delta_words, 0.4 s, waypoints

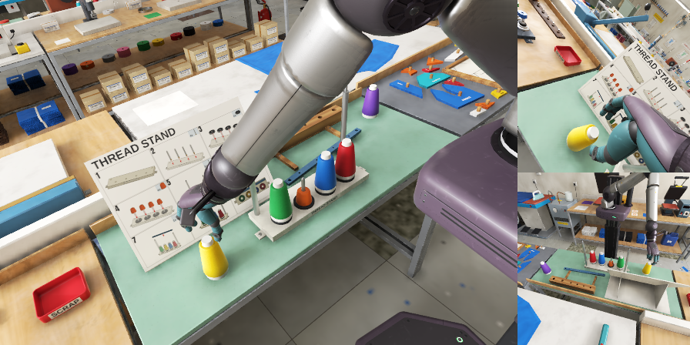R -180 539 467, 0 100 0, -85 0 53, 58, tips 15 10 125, 24 83 126, 7 83 126, -10 40 66, -21 39 59. Base. Camera 690, -7 64 76, 99 11 0

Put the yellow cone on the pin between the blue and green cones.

R left 1 down 56 tipaway 0 close 1t500500500i500501500m500501500r500500500l501500500 B500500500
